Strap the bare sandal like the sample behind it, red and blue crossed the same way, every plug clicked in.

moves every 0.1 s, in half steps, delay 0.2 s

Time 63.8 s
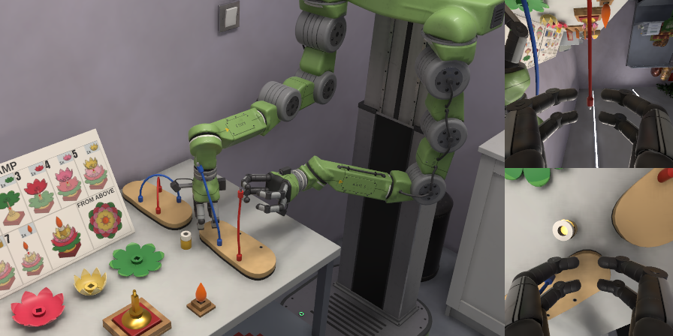C533 R474778616500600500481500598024t519480631i518520631m482519631r482481630e524715675 L504741593428488432569494428029t518523631i518477630m482478631r482522631e625758641

R503498502
hold
hold
hold
L502498501
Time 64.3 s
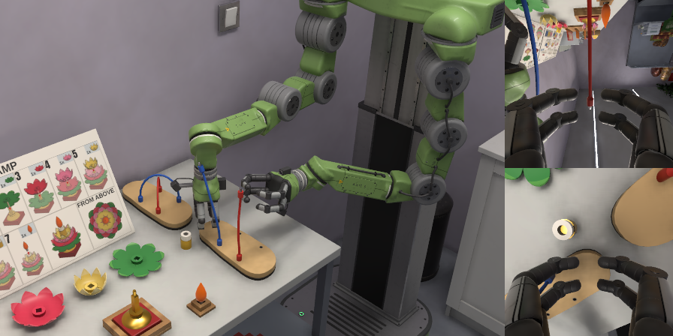C533 R475777616500600500481500598024t519480631i518520631m482519631r482481630e524715675 L504741593428488432569493428029t518523631i518477630m482478631r482522631e625758641

hold
hold
hold
hold
R504516505500514500500 L487498481505504504500
R507532508500526500500 L470498463508506506500
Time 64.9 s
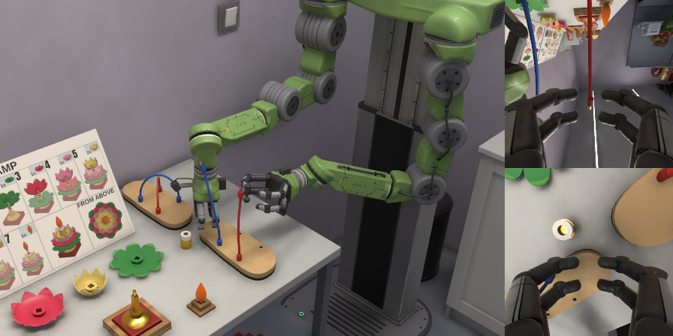C533 R475777616500600500481500598024t519480631i518520631m482519631r482481630e524715675 L504741593428488432569493428029t518523631i518477630m482478631r482522631e625758641

R505534506500520500500 L467498464508504503500
R503528502 L475498474
R502530501 L483500483
R503532502 L488498489t500497500i500503500m500503499r500497499
R505528504 L493500492t500494500i500505500m500506499r500494499
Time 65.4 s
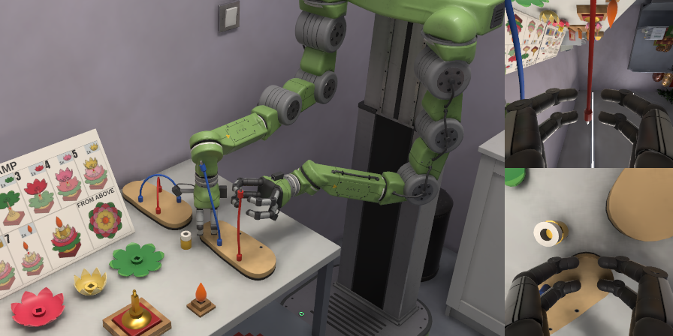C533 R475783617500600500494500600024t519480631i518520631m482519631r482481630e524718676 L498741586426489433567499426029t518523631i518477630m482478631r482522631e619758640

Rm500501501 Lt500495500
L497500498t500496500i500505500m500505500r500495500
Rr500499502 Li500505500m500505500r500495500
Rm500502502 Lt500498500i500505500r500495500
Rt499499502i500501502 Lt500497500i500505500m500505500r500495500
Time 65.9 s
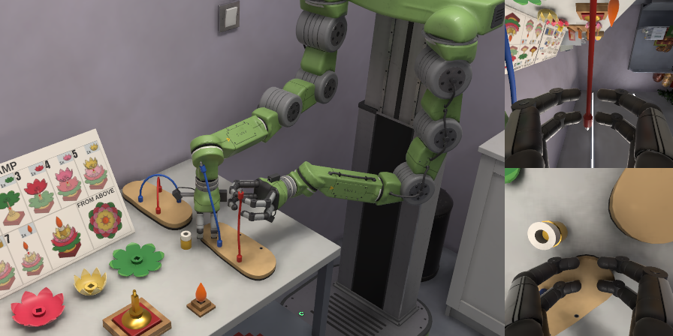C533 R475786616500600499494501600022t519481630i518519630m482519629r482481629e524720676 L495741584426489433567499426019t518517631i518482630m482483630r482516630e616757639

Rm500502503 Lt500496500i500505500m500500501r500500501
Rr500498502 Lt500496500i500505500m500499500r500501500
Lt500496500i500505500m500500499
Ri500501503r500498503 Lt500496500i500505500m500500499
Rt500498502m500503503r500497503 Lt500496500i500505500
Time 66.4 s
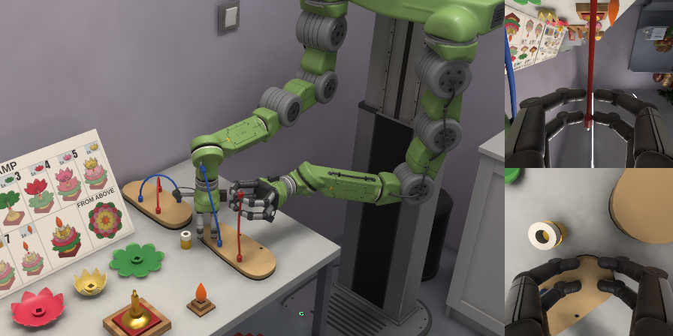C533 R475786616500600499494501600022t518481630i518519630m482519630r482481630e524720676 L495741584426489433567499426007t518513631i518489630m482485631r482514631e616757639

Lt500495500i500506500
Rm500503503 L500500500t500499498i500502498m500501499r500498499
Lt500495496i500508495m500507497r500492497
Lt500491493i500514491m500513494r500487493
Rt501498502i500502503m500504504r500496503 Lt500489492i500517489m500515492r500485491
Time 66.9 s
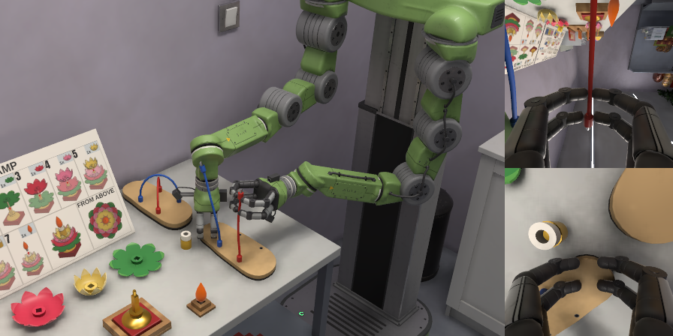C533 R475786616500600499494501600022t518481630i518519630m482519630r482481630e524720676 L495741584426489433567499426003t518511633i518491633m482485631r482514631e616757639

L498502499t500489493i500516490
Lr500486492
Lm500513493
Rt500498502m500505504
Rr500496503
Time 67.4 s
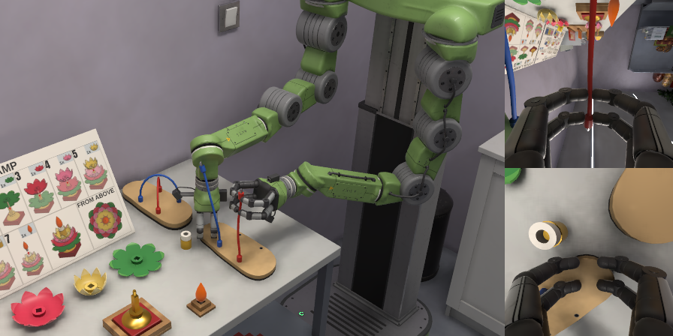C533 R475786616500600499494501600022t519481631i518519631m482518630r482481630e524720676 L495741583426489433567499426002t519510631i518492631m482488629r482512630e616757639

Ri500503503
L499502504492500497500t500486490i500522485m500519488r500480487
Rm500506504r500495503 L497502515482500491500t500483488i500525481m500523485r500476484
Ri500504502m500506503 L495504526469502482500m500523484r500476483
L496508536455502474500i500525481
Rm500507503 L494512542445504470500m500522485
L494514542444506469500
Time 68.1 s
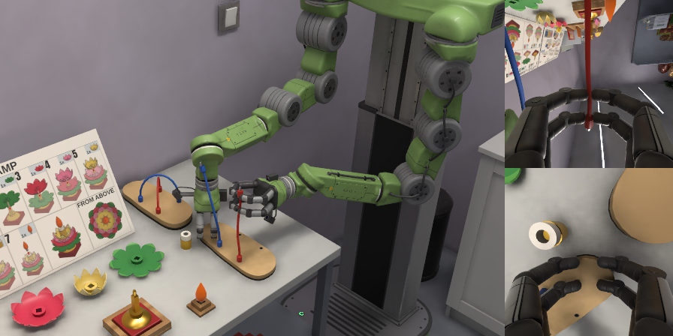C533 R475786616500600499494501600022t519481631i518519631m482518631r482481631e524720676 L495741586426487435567489426001t519509630i518492630m482489629r482512630e617758640

L495518541445508467500
R504520505t500497502r500494503 L496522539446508465500
Rm500507504 L497526538447508464500
L498526533448508462500
Rr500493503 L499528529451506459500
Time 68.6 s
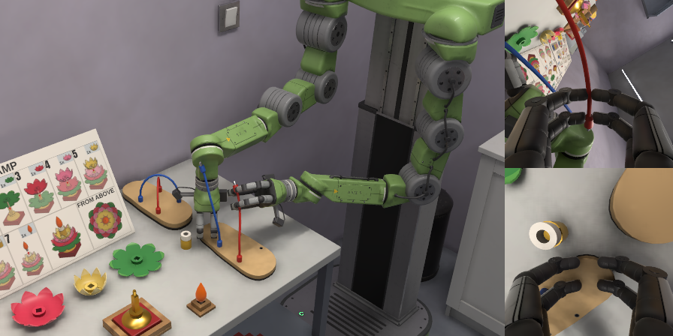C533 R475786616500600499494501600022t519481631i518519630m482519630r482482630e524720676 L493745598417480449550433445001t519509630i518492630m482489629r482512630e621758640

L498528526451506459500
Rt499496502 L498530523451506459500
Rm500508504r500493503 L500530520450502456500
L501530518450500456500e506480499
L501530516450498456500e501484498
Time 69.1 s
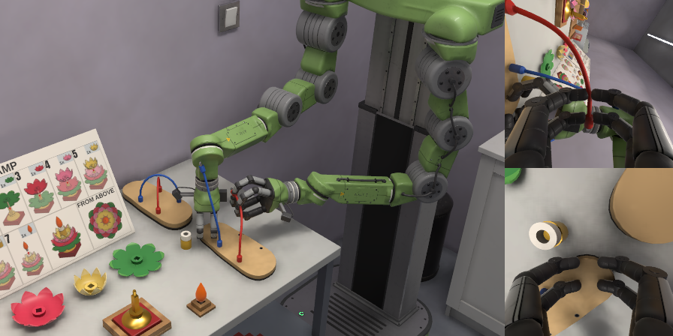C533 R475786616500600499494501600022t519481631i518519630m482519630r482481630e524720676 L493752606409491460519404479001t519509630i518492630m482489629r482512630e626756641

L501530513450496456500
Ri500504502 L502530511450494456500
L503530510449494458500
L502526507450492460500
L504524505448490462500
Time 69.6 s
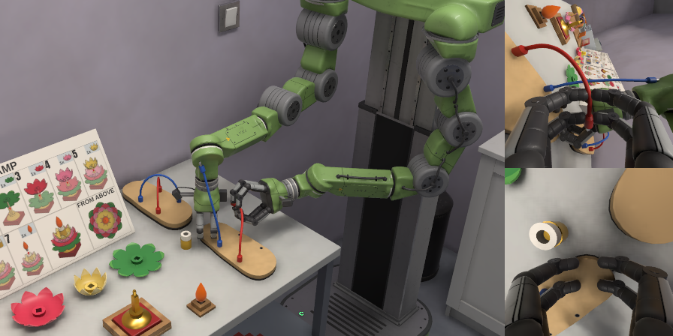C533 R475786616500600499494501600023t518480631i518519630m482519630r482480630e524719676 L493762610410511457475407528001t519509630i518492630m482489629r482512630e626751641

Rt500497501i500505503 L505522504446490463500
L503520502444492464500
Rt501497502m500508505 L502516501445492467500
Rt501498502 L501514498444492469500
Rm500509505 L502512497443494470500
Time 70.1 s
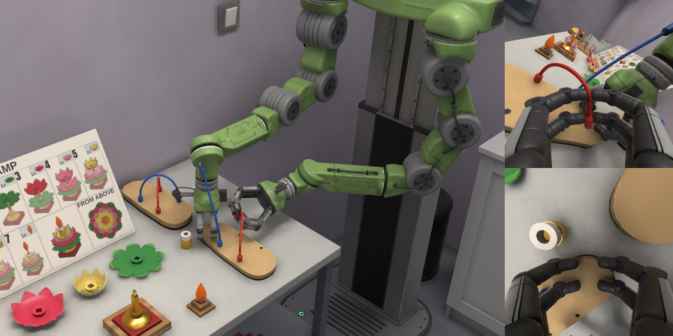C533 R475786616500600499494501600024t518480630i518519630m482519630r482480630e524719676 L494769611420517443444445562001t519509630i518492630m482489629r482512630e621750641

Rt500499502 L502508497449496475500
L501504498460498480500
Ri500504503 L500502500475498487500
L499500502489500495500
Rt500499501
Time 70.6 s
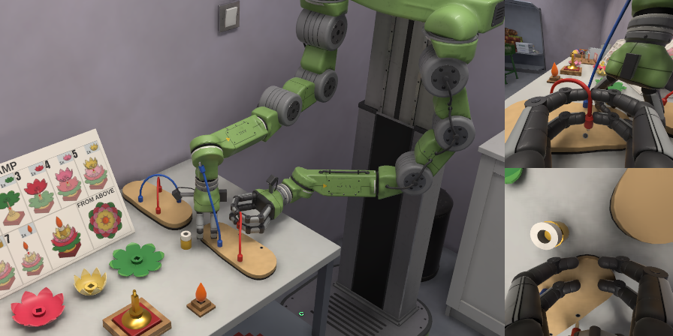C533 R475786616500600499494501600024t519480631i518520631m482520630r482480630e524719676 L495771609425508434433490574001t519509630i518492630m482489629r482512630e616751641

Rm500507505
Rr500495504
Ri500503503 L503500502500500503500
Rt500500501 L505504506499500504500
Rr500496504 L505506506499500504500
Rr500496503 L504508505
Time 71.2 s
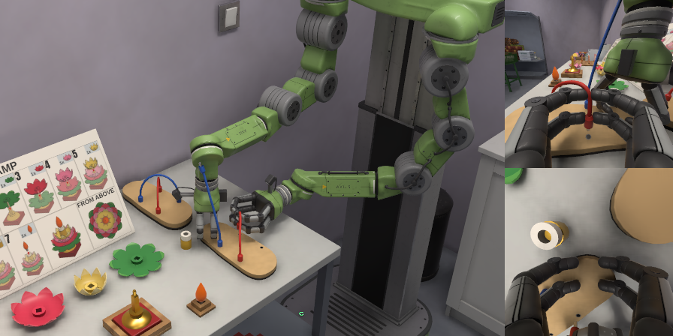C533 R475786616500600499494501600024t518480631i518520631m482520631r482480631e524719676 L495771609426505433433498574001t519509630i518492630m482489629r482512630e616751641

L502508504
L500508503
Rm500506504 L499508502
Ri500502502 L497508500
Rt501500500r500496503 L497508500
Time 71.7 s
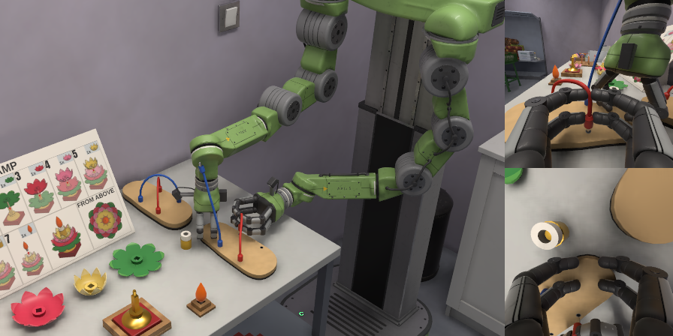C533 R475786616500600499494501600024t518480631i518520631m482520631r482480631e524719676 L496774610425504433433496574000t519509630i518492630m482489629r482512630e616751641

Rt500500499 L502510501
L503510502
Rr500497502
Rm500506504
hold
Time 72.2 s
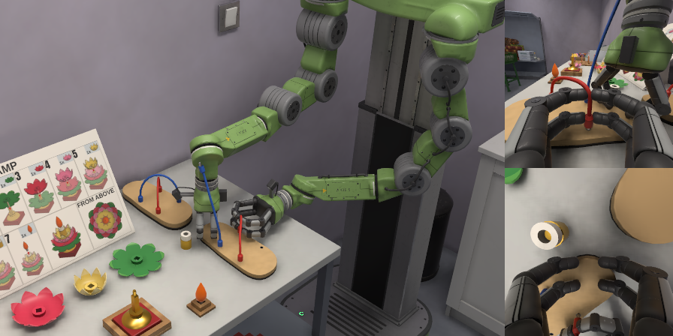C533 R475786616500600499494501600024t519480631i518520631m482520631r482480631e524719676 L496775610425503433433496574001t519509630i518492630m482489629r482512629e615751642

Ri500502502m500505504
Rr500498502
Lt500483487i500527479m500524483r500474482
L502508501t500482486i500528477m500525482r500473480
L500514503497498500500
Rr500499502 L502518501
L502522501498500499500t500482487i500528478
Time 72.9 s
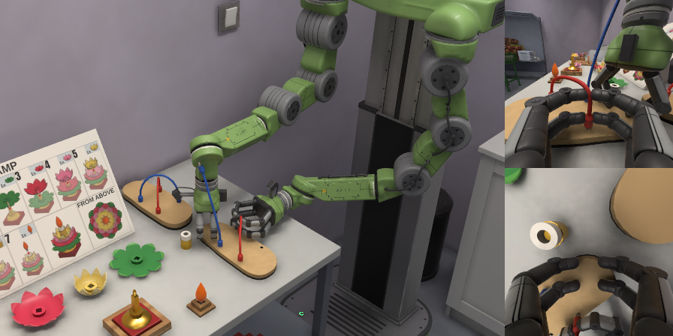C533 R475786616500600500494500600024t518480630i518520631m482520631r482479631e524719676 L496776610425503433433496574000t519509630i518492630m482489629r482512629e615752642

L503528500r500474481
L503532500
L503530500
Rr500500502 L504536501
Ri500502501
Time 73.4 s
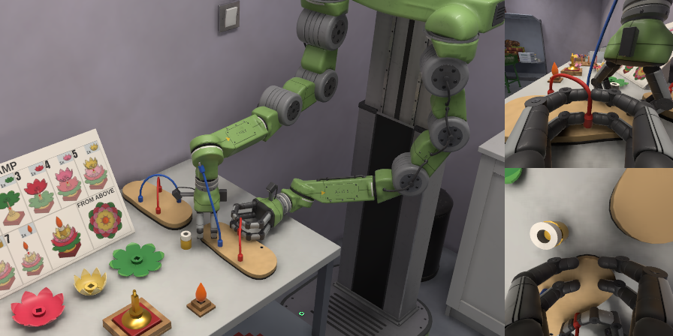C533 R475786616500600499494501600024t518480630i518520631m482520631r482479631e524719676 L495777610426502433433497574000t519509629i518492630m482489629r482511629e613752642

hold
L504522501
Ri500501501 L504508501
Rr500500501 L504504501
Rm500504503
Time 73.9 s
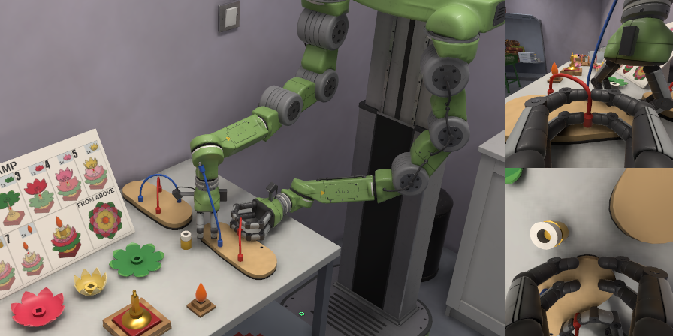C533 R475786616500600499494501600024t518480630i518520631m482520631r482480631e524719676 L495777610426502433433497574000t519509629i518492630m482488629r482511629e614752642

hold
Rr500501501
Rm500504504r500501502
hold
L503504500t500487490i500522483m500521486r500479486
Ri500500502m500503504 Lt500498497i500507494m500508495r500492495
L504502501t499509501i500491500m500495501r500505501
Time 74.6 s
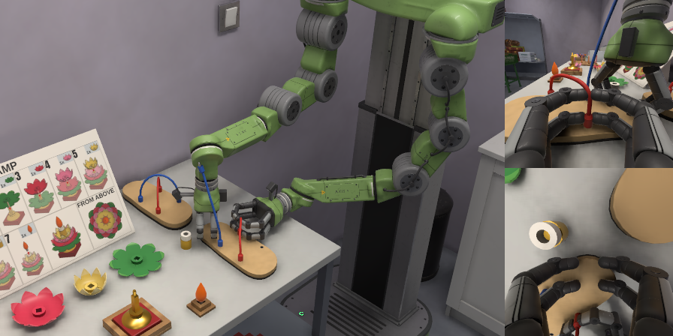C533 R475786616500600500494500600024t518480630i518520630m482520630r482480631e524719676 L495777610426502433433497574000t519509629i518492630m482488629r482511629e614752642

Rt500498501i500502502m500505504r500499502 L503502502t499510501i500488501m500492501r500508501
R502512511502506501500t500497500i500504501m500507503r500497501 Lt499511501i500486501m500491501r500508501
R503502520502514501500 L502498501t500505501i500492501m500494501
R502496531500530503500t500499500i500505501m500508503r500497501 L511494505503498500500t500501500i500498500m500498500r500502500
R501492543498546506500i500502500 L525492513507494498500
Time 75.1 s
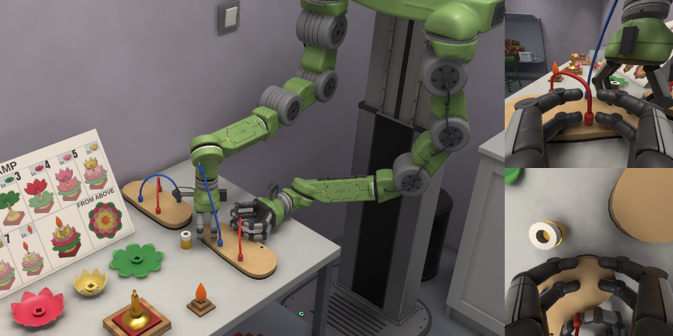C533 R475786617500600500496500600025t518479631i518520631m482520631r482479631e524719676 L496778610426503433433497574020t518519630i518482630m482482630r482518630e615752642

R502490548498556509500i500500499 L543488509516486492500m500501500r500499500
R504488545497560510500i500499499r500500499 L557486500528478486500
R504484538496562512500m500500499r500501499 L561486485536472482500
R505482534493564512500i500499500m500496498 L557490473541466481500
R505478526491562516500 L553492462545464479500
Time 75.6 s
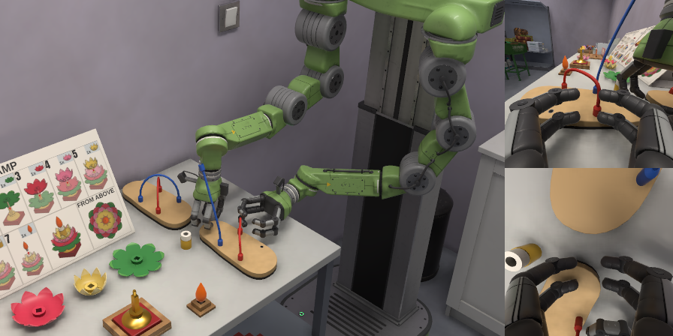C533 R475784625495600499531502595030t518478631i518524631m482527633r482477632e530722685 L502776612431512429428494569023t518520630i518480630m482480630r482520630e620750641

R506474522487562518500m500496498 L548492456547462480500
R508468516483560520500m500498499 L542490446549462481500
R509464512479558522500 L535490442549462481500
R511460505475554521500 L529490437550464482500
R510458500471550523500 L523490432552466484500
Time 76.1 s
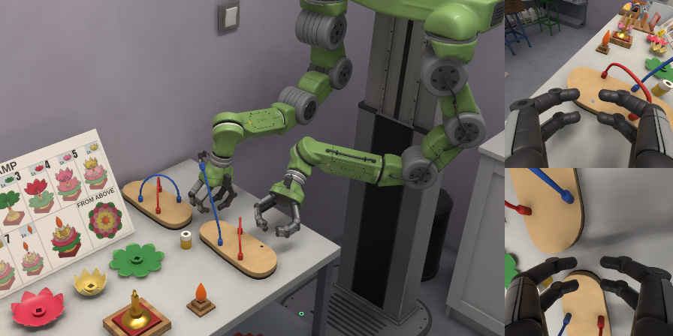C533 R476777633478597496580521557029t518478631i518523631m482523631r482477631e539727694 L518775601463556426408486536023t518520630i518480630m482481630r482520630e618745641

R512458494466548522500 L512492429552468483500
R513458492462546522500 L501494428552470483500
R513456489457540521500 L488494432553474489500
R514456488453536520500 L477498441553480492500
R515458486450532518500 L466504452551486495500
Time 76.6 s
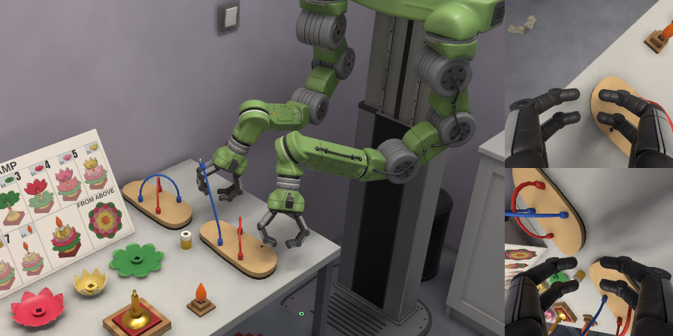C533 R478766633456589485588545511029t518478631i518523631m482523631r482477631e548732704 L524774586491587451400492504023t518520630i518480630m482481630r482520630e599736633

R513460485447530515500 L459508465546490499500
R513460482445526514500 L464514481532494501500
R513462482443522513500 L476520495518498503500
R513464482443518510500 L490516500508498503500
R512466484442514507500
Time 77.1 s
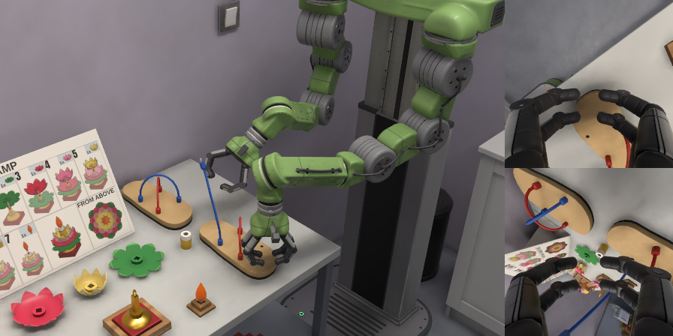C533 R480754628435568466576552461029t518478631i518523631m482523631r482477631e555739715 L515775573501600494401501487023t518520630i518480630m482481630r482520630e579724615

R512468484441512506500
R511472481442510505500
R510474480446506503500 L502500501
R509478482449504502500
R506480485450502500500
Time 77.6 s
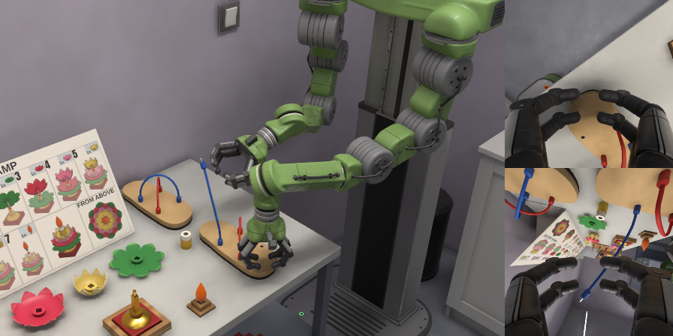C533 R483743622424537446563523426029t518478631i518523631m482523631r482477631e558744724 L513778573500600500401500486023t518520630i518480630m482481630r482520630e578724613

R508482486453500500500
R507482488457500501500
R505486486460498500500
R503488485463498500500
R502490487467498498500
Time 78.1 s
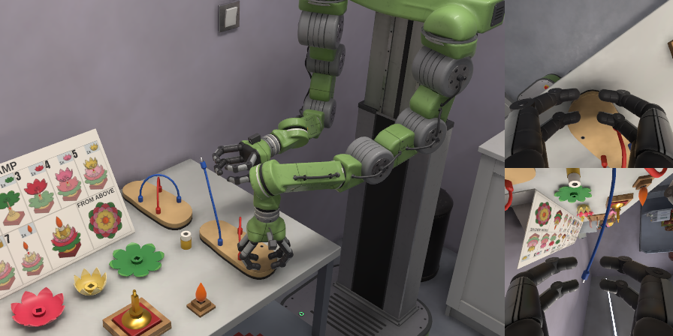C533 R484738618423513438562493422029t518478631i518523631m482523631r482477631e559748727 L513778573500600500401500486023t518520630i518480630m482481630r482520630e578724613

R501492488474498498500
R499494492483498500500
R499496494490498500500
hold
hold
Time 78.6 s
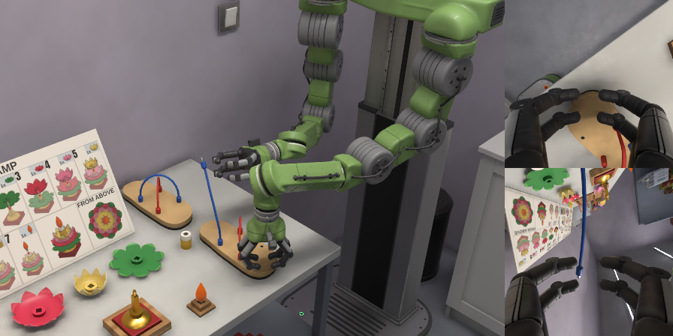C533 R484735613424494435563469429029t518478631i518523631m482523631r482477631e558752726 L513778573500600500401500486023t518520630i518480630m482481630r482520630e578724613

hold
hold
hold
L503498502
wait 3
R473506500489496492500 L510514507500496500500
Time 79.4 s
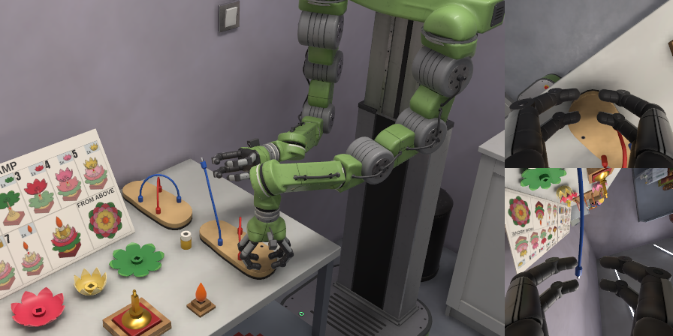C533 R484735613424493435564468430029t518478631i518523631m482523631r482477631e558752725 L513778573500600500401500486023t518520630i518480630m482481630r482520630e579724614

R450512498479494482500 L516528512500492500500
R453508490482496487500 L512532511
R470502483494498495500 L504526505
R482500484 L502530501
R488498489t500502500i500497500m500497500r500503500 L502532501
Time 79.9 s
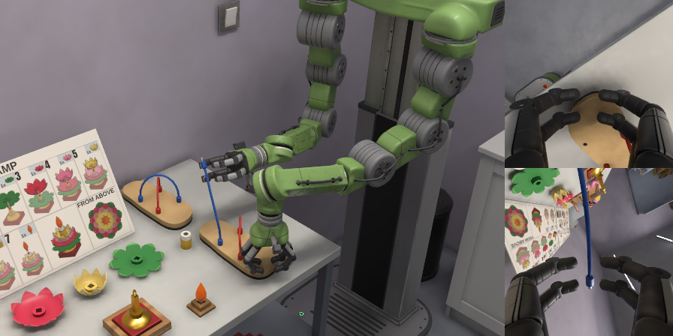C533 R476736612426492434562456436029t518478631i518523631m482523631r482477631e558753721 L515783575500600500402500482023t518520630i518480630m482481630r482520630e581727615

R493500492t500504500i500495500m500495500r500505500 L504528501
Rt500504500i500495500m500495500r500505500 Lm500499502r500501502
R500500497t500504500i500495500m500495500r500505500 Lm500498503r500501503
Rt500503500i500495500m500495500r500505500 Lr500502503
Rt500503500i500495500m500495500r500505500 Lm500498504r500502504
